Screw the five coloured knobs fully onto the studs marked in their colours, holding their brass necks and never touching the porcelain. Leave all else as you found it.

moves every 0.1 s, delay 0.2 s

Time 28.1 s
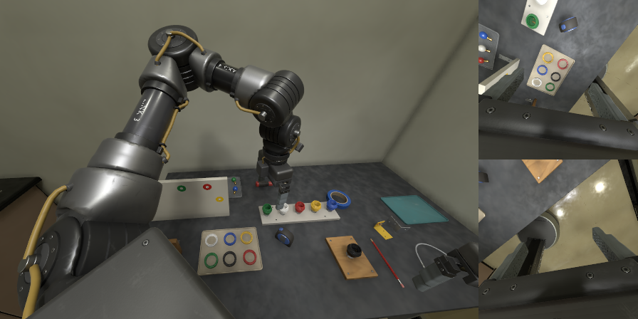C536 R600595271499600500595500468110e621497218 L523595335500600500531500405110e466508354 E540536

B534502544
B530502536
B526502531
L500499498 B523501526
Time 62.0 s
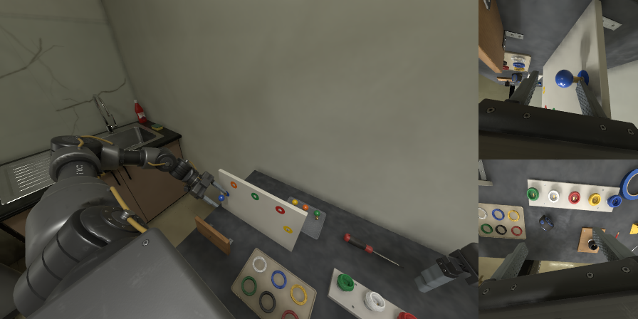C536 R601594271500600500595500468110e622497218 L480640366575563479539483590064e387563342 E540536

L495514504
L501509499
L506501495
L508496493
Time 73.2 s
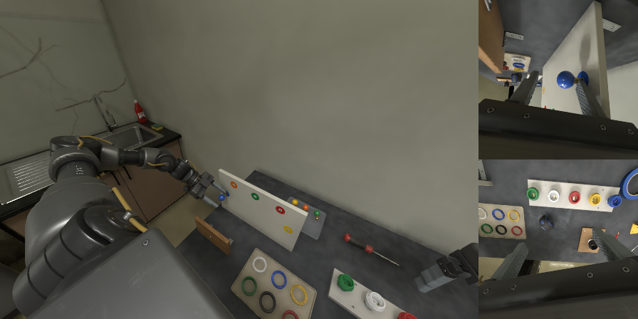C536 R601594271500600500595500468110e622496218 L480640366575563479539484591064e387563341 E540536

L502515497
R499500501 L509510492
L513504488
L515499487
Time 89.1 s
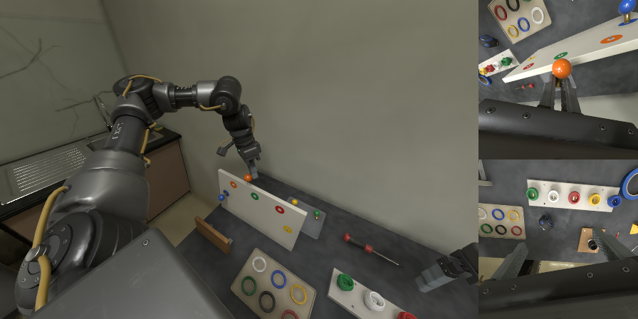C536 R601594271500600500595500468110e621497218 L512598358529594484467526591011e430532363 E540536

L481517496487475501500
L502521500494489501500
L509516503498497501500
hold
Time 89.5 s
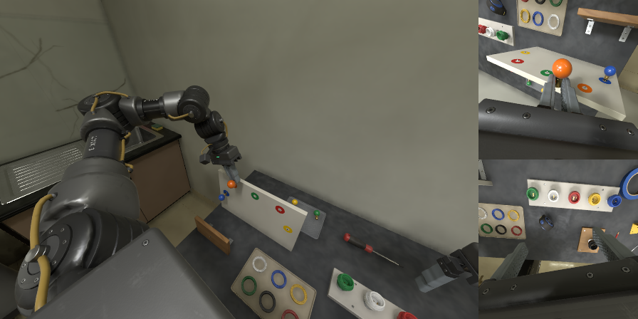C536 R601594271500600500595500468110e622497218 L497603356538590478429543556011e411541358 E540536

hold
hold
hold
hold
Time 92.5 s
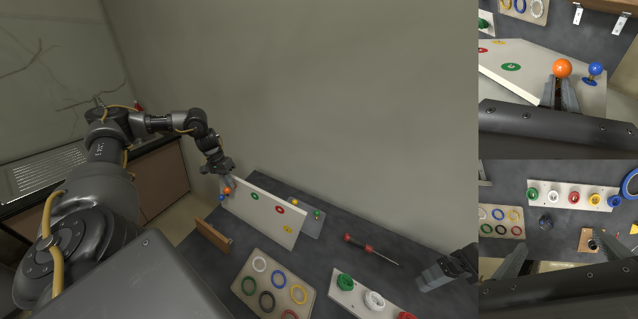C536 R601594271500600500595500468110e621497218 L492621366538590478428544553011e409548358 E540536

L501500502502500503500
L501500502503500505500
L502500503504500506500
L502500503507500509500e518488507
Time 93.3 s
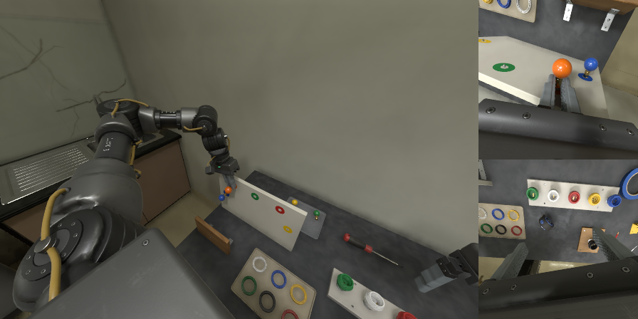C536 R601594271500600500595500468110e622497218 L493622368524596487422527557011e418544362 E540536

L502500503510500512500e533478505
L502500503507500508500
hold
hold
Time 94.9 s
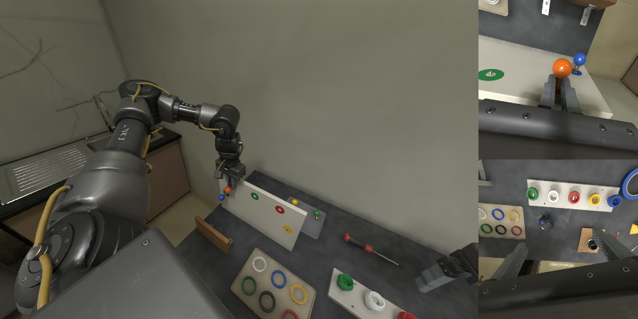C536 R601594271500600500595500468110e622497218 L492621368503600504419500559011e433534364 E540536

hold
L501499500
L500493499
L499487498501501499500
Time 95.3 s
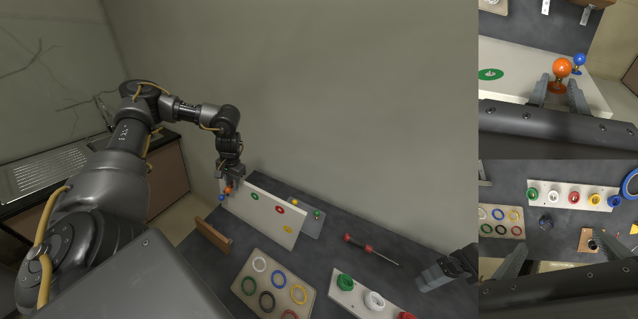C536 R601594271500600500595500468110e621497218 L492621368502600503419500559032e433534364 E540536

L497482496502504498500e491486494
L494480493502510497532e486482491
L490485488504520495500
L488493485507530493500
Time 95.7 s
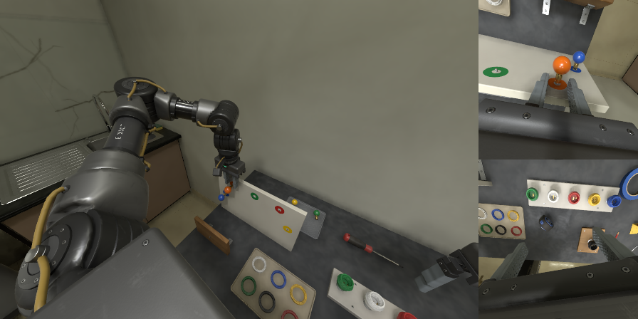C536 R600594271500600500595500468110e621497218 L492617367504600505421500561032e431531363 E540536

L488498486508536491500
L490499490508537490500
L493501494508537490500
L496502496509537491500
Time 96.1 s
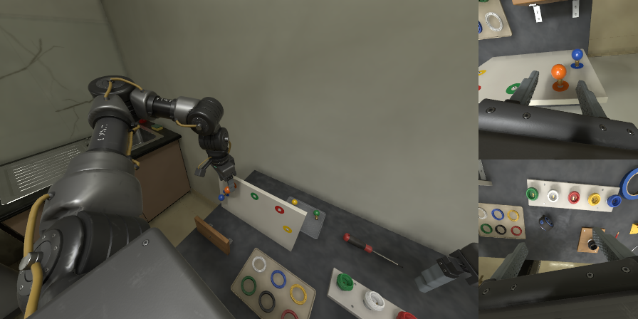C536 R600594271500600500595500468110e621497218 L488613362516598509449500586064e418532359 E540536

L498502498509537491500e467521484
L500503499509537491500
L502505500509537490500
L503507500508535491500
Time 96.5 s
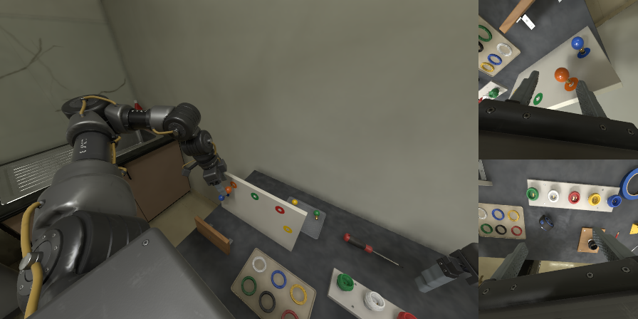C536 R601594271500600500595500468110e621497218 L486613360534594508499492600064e402542353 E540536

L505508502506527493500
L506507502504517496500
L505504501502508498500
hold
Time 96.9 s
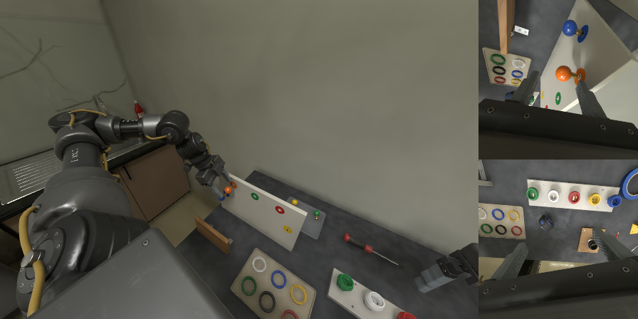C536 R601594271500600500595500468110e622497218 L487616360547588498543479588064e395549348 E540536

hold
hold
hold
hold
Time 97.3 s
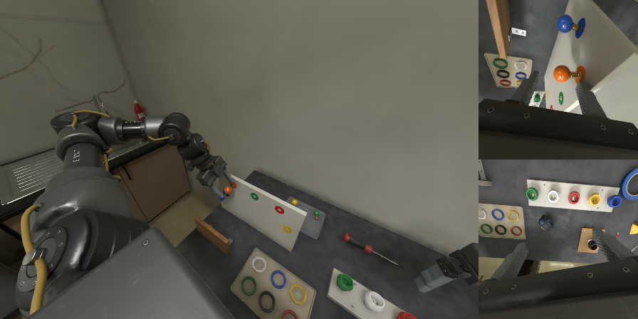C536 R600594271500600500595500468110e621497218 L488617360548588496549476584064e395549349 E540536

L497505503500499500500
L494510506
L493511506
L496509503
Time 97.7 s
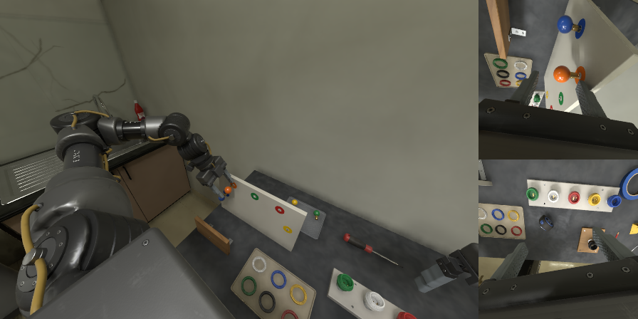C536 R600594271500600500595500468110e621497218 L488618361548587497549476584064e395549349 E540536

L499508500
L502507498
L506502496
L509499494
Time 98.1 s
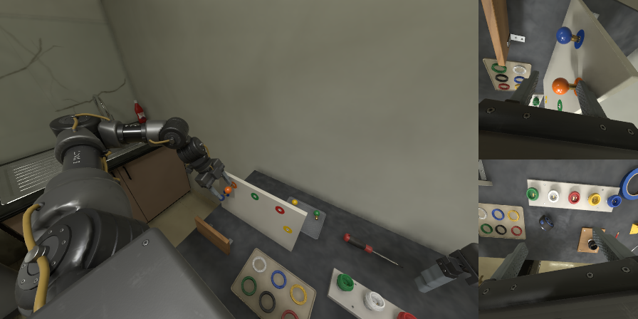C536 R601594271500600500595500468110e622497218 L486622362548587497548476584064e394551348 E540536

L508499494
hold
hold
hold
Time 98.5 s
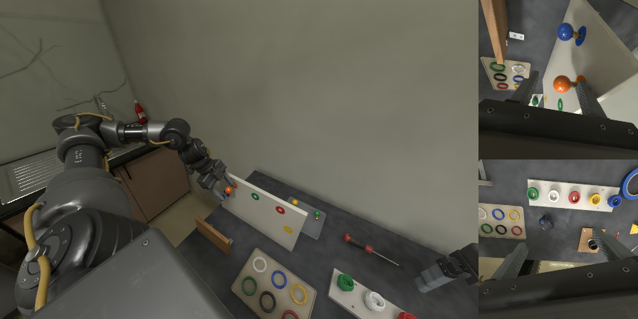C536 R601594271500600500595500468110e622497218 L488621361549587498547475585064e395550349 E540536

hold
hold
L506501496
L509499494
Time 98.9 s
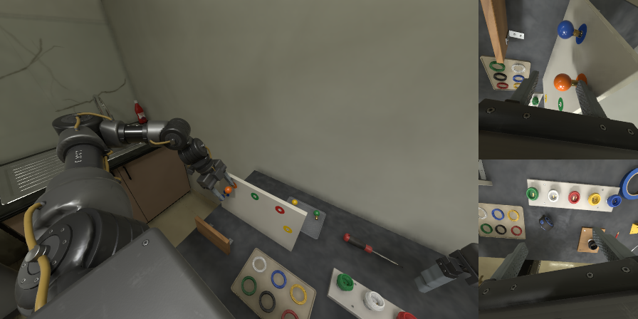C536 R601594271500600500595500468110e622497218 L488621361549587498547475584064e395550349 E540536

L507496495
L502496498
L494500505
L487505509
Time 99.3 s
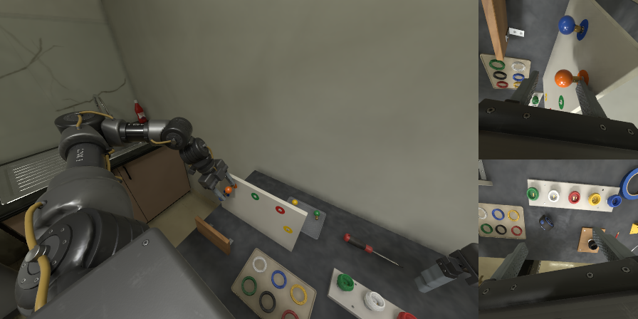C536 R601594271500600500595500468110e622497218 L490620360549587498547476585064e397549350 E540536

L489509507
L497509501
L505504496
L510500493
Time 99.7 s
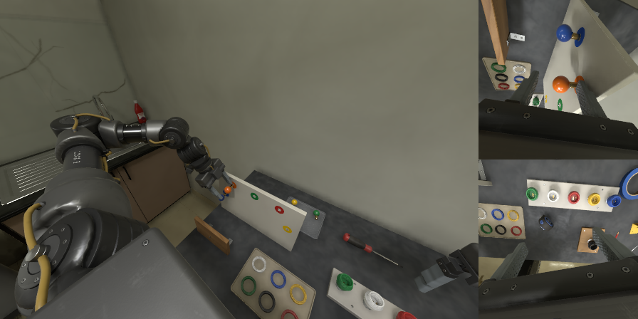C536 R601594271500600500595500468110e622497218 L486622362548587497548476584064e394551348 E540536

L512498491
L512497490
L507496493
L501496498
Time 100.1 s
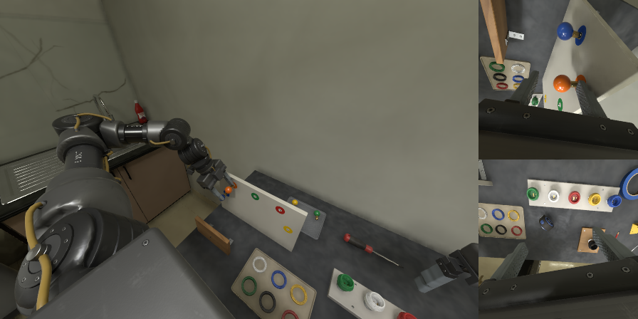C536 R601594271500600500595500468110e622497218 L488621361549587498547475585064e395551349 E540536

L493500505
L487505509
L490510506
L498510501
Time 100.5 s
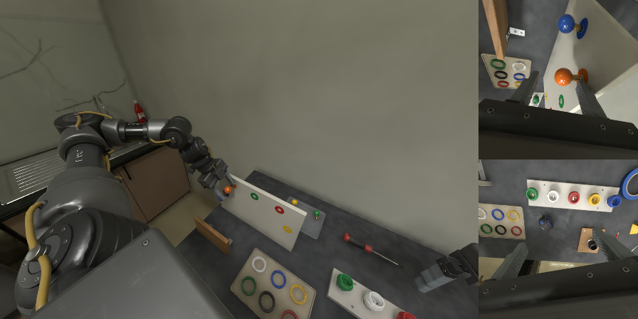C536 R600594271500600500595500468110e621497218 L488620361548587497548476584064e395550349 E540536

L505504496
L509501493
L512498491
L513497491
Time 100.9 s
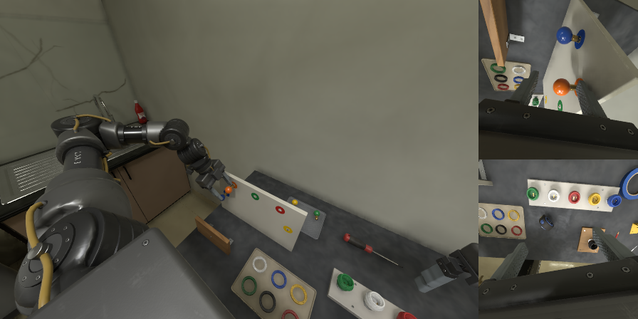C536 R601594271500600500595500468110e622497218 L487622362549587498547475585064e395552348 E540536

L508496494
L502496498
L494500505
L488505509
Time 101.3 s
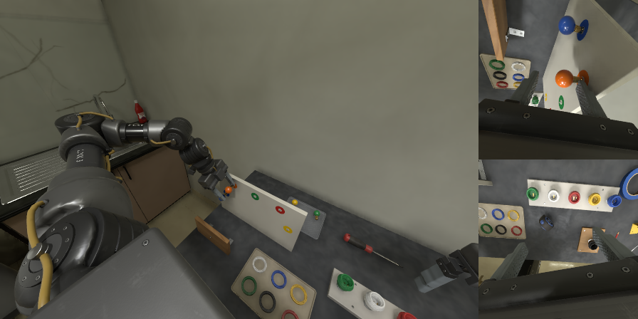C536 R601594271500600500595500468110e622497218 L490620360549587498547475585064e396550350 E540536

L490509506
L497509501
L505504496
L509501493
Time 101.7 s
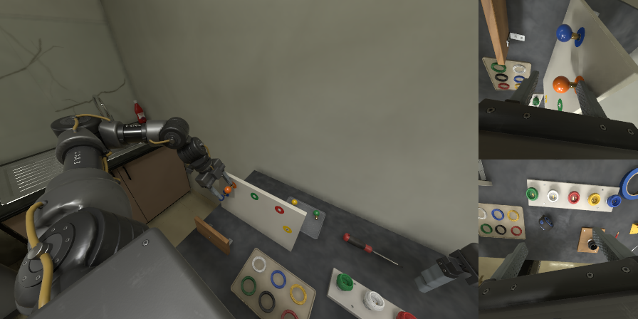C536 R601594271500600500595500468110e622497218 L486622362549587497548476584064e394552348 E540536

L512499491
L512498491
L508496494
L502496498
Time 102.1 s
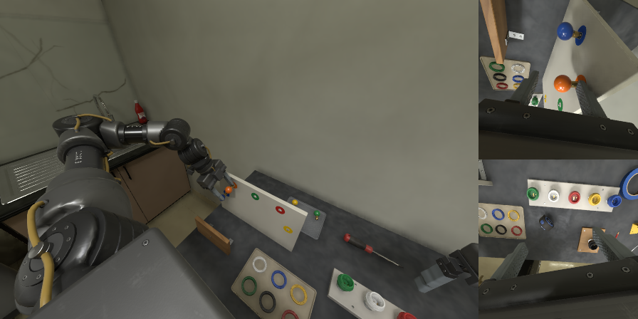C536 R601594271500600500595500468110e622497218 L488621361549587498547475585064e395551349 E540536

L493500504
L487506509
L490509506
L498509501
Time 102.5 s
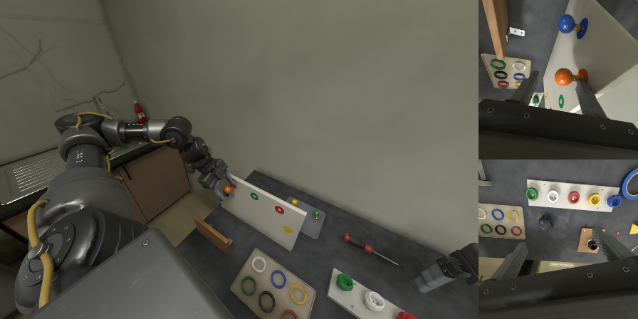C536 R600594271500600500595500468110e621497218 L488620360548587497548476584064e395551349 E540536

L505504496
L509501493
L512499491
L512498491
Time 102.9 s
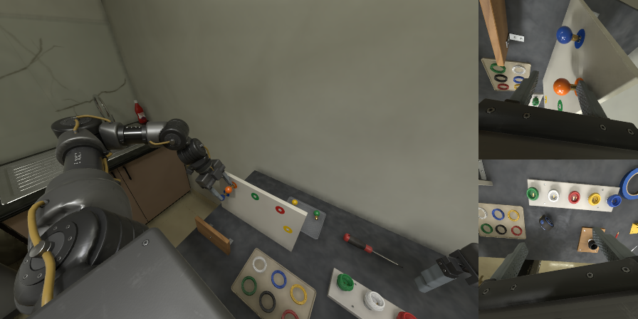C536 R601594271500600500595500468110e622497218 L487622362549587498547475584064e394552348 E540536

L508496493
L502496498
L493500504
L487506509
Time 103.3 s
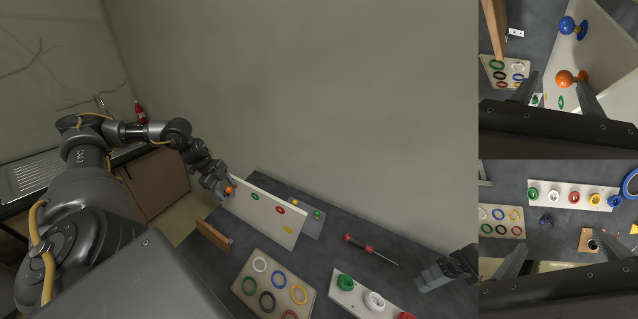C536 R601594271500600500595500468110e622497218 L490620360549587498547475585064e396551350 E540536

L490509506
L498509501
L505504496
L509501493e508494505
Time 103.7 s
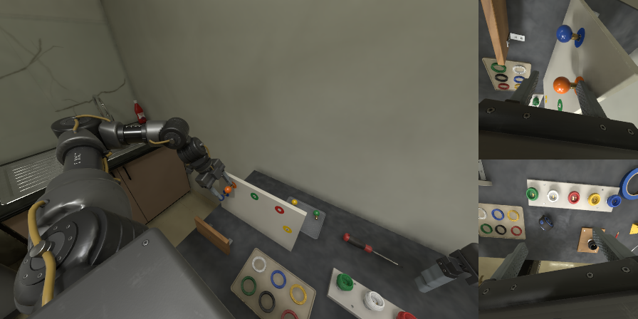C536 R601594271500600500595500468110e622497218 L486622362549587497548476584064e394552348 E540536

L513499491
L512498490
L508497494
L502496498
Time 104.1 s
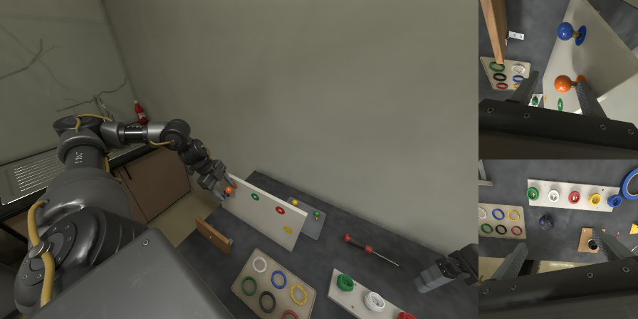C536 R601595271500600500595500468110e622497218 L489622361549587498547475585064e396551349 E540536

L494500504
L487505508
L490509506
L498509501
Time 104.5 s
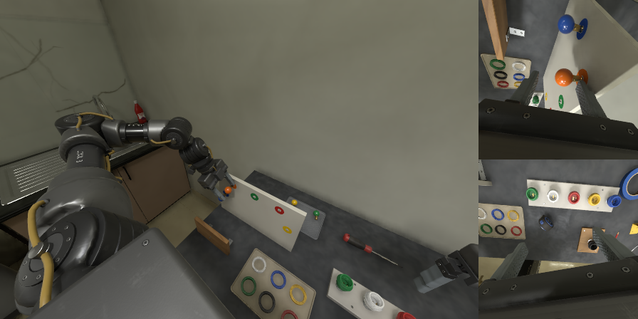C536 R600595271500600500595500468110e621497218 L488621360548587497548476584064e395551349 E540536

L506504496
L509502494
L512499491
L512498491
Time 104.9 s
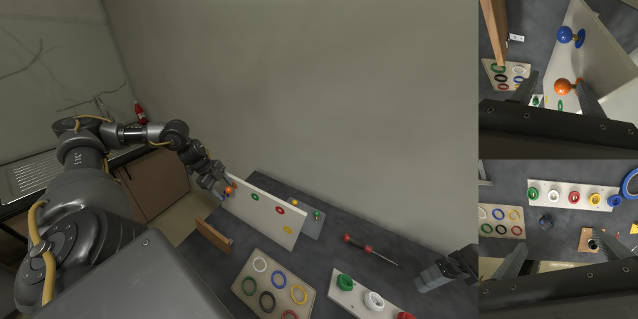C536 R601595271500600500595500468110e622497218 L487623362549587498547475584064e395552349 E540536

L508497493
L502496498
L494500504
L488506509
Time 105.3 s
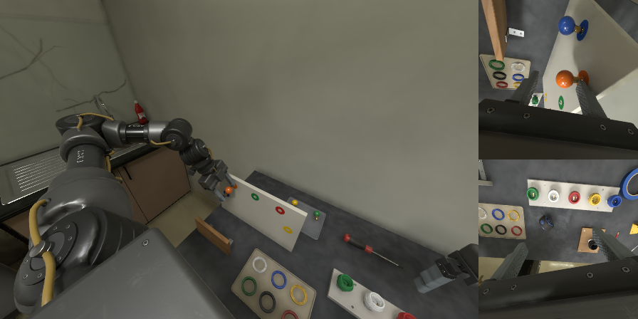C536 R601595271500600500595500468110e622497218 L490621360549587498547475585064e396551350 E540536

L490510506
L497509501
L505504496
L509502493
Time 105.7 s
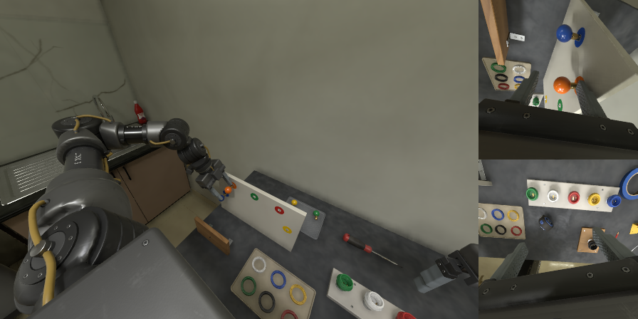C536 R601595271500600500595500468110e622497218 L486622362549587497548476584064e394552348 E540536

L512500491
L512498490
L508496493
L502496497
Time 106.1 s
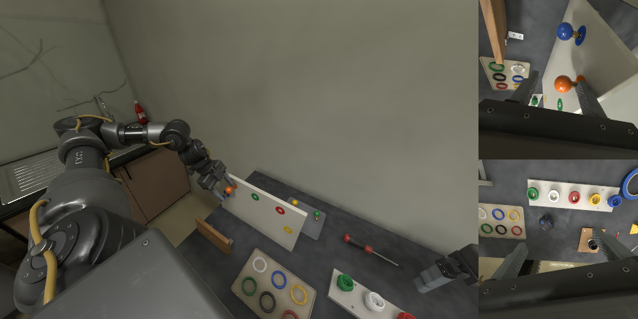C536 R601595271500600500595500468110e622497218 L489622361549587499547475585064e395552349 E540536

L494501504
L488506509
L490509506
L497509501
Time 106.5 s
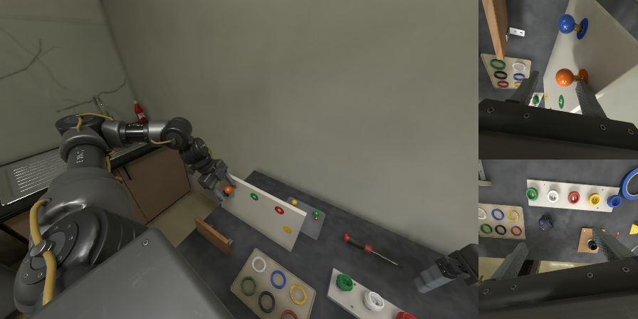C536 R600595271500600500595500468110e621497218 L488621361548587497548476584064e395551349 E540536

L504505496
L508502493
L508502493
hold
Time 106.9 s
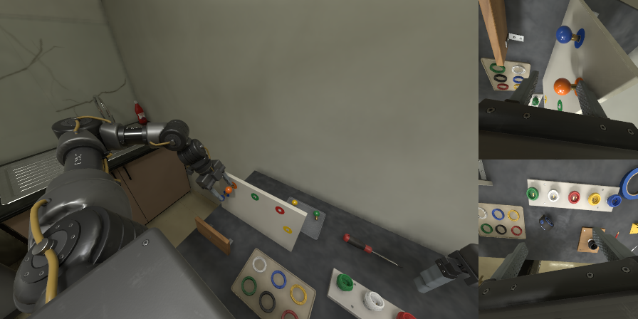C536 R601595271500600500595500468110e622497219 L487623362549587498547475584065e394553348 E540536

hold
hold
hold
hold
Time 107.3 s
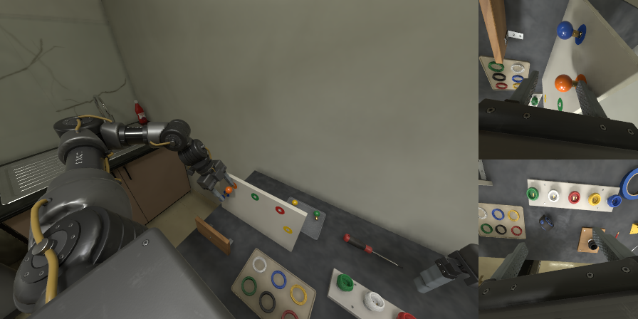C536 R601595271500600500595500468110e622497218 L488622361549587499547475585065e395552349 E540536

L506502494e508493504
L509500492e509492506
L508497493
L502496497
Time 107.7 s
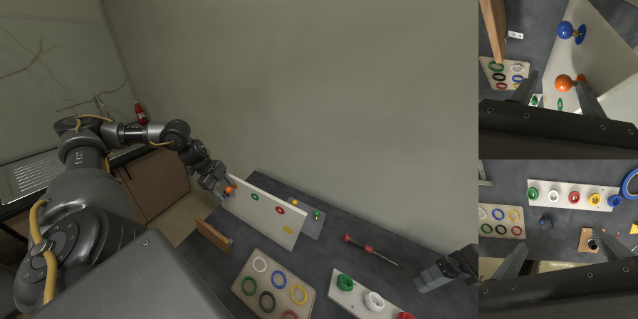C536 R601594271500600500595500468110e622497218 L489621361549587499547475585065e395551349 E540536

L494501504
L487506509
L490510506
L498510501
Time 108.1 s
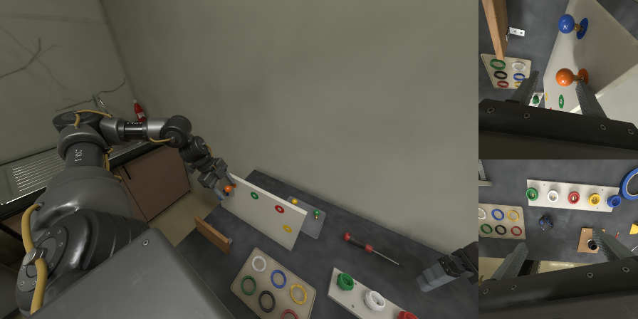C536 R600593271500600500595500468110e621496218 L488619361548587497548476584064e395549349 E540536

L505505496
L509502493
L512500491
L512499490
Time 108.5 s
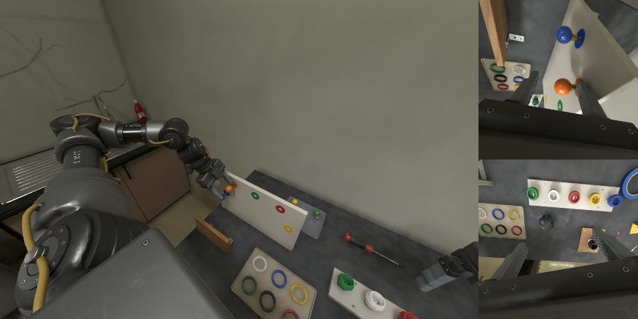C536 R601593271500600500595500468110e622496218 L487621362549587498547475584065e395551348 E540536

L508497493
L502496497
L494501503
L489506508
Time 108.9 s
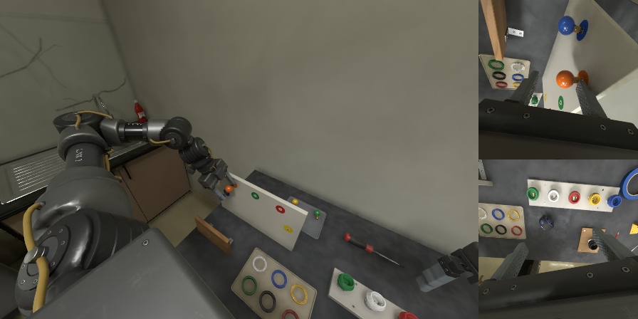C536 R601593271500600500595500468110e621496218 L490619360549587499547475585064e396549349 E540536

L491510505
L499510500
L506507495
L509505492
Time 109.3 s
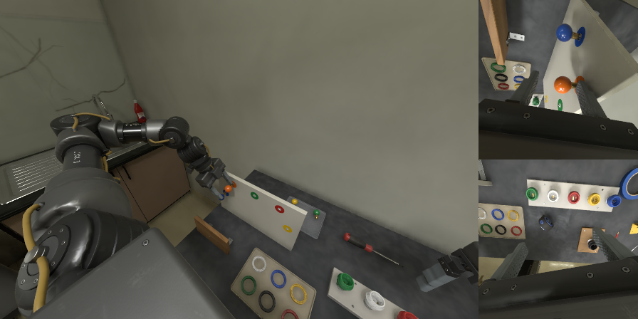C536 R601593271500600500595500468110e621496218 L487621362549587497548476584064e394551348 E540536

L509504492
hold
hold
hold
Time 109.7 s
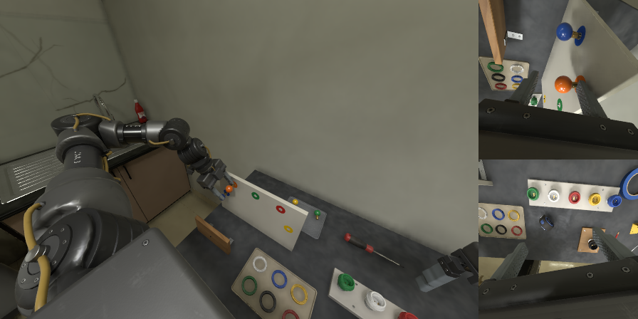C536 R601593271500600500595500468110e622496218 L489621361550587499546474585064e395551348 E540536

L504507496
L503507496
L505506495
L508504493
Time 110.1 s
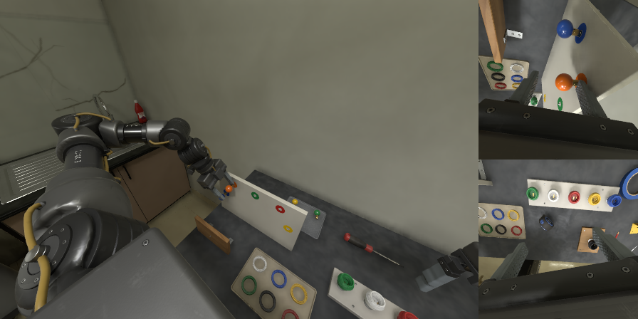C536 R601593271500600500595500468110e622496218 L489620361550587500546474585064e395550349 E540536

L508501492
L505497495
L498498500
L490503506
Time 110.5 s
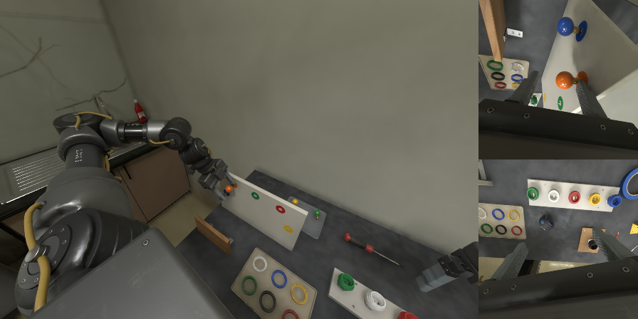C536 R601593271500600500595500468110e622496217 L490620360550587500546474585065e396550349 E540536

L488508507
L495511503
R499500501 L503509498
L508506494
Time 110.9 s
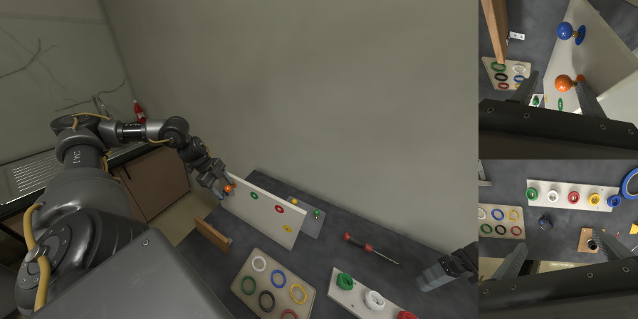C536 R600593271500600500595500468110e621496218 L487621362549587497548476584064e394551348 E540536

L510504493
L508504493
hold
R502501499 L505506495
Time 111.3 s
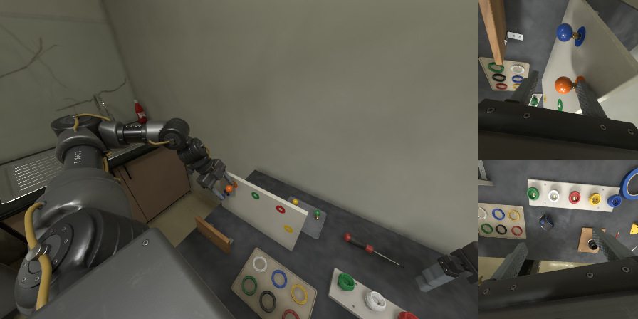C536 R601593271500600500595500468110e622496218 L488621362550587499547474585064e395551348 E540536

hold
L506506495
L508504493
L511502491
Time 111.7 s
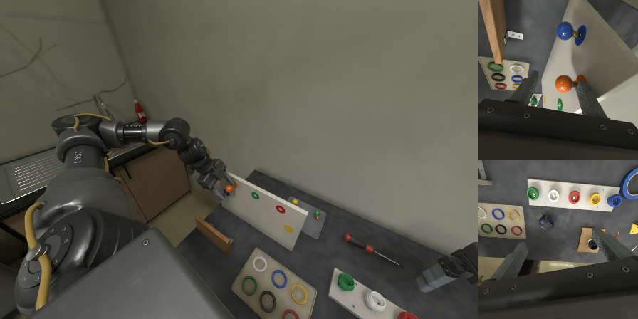C536 R601593271500600500595500468110e622496218 L489621361550587500546474585064e395551349 E540536

L510497492e508490506
R503501500 L504496496e506494503
L496500502e498500498
L489506508
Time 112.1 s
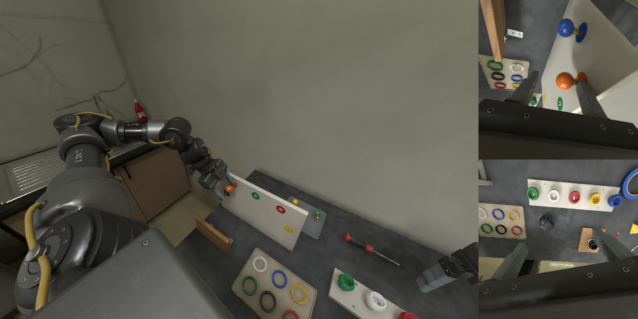C536 R601593271500600500595500468110e622496217 L490620360549587500546475585064e397549349 E540536

L491510506
R498498502 L497511501
L504508496
L507506494
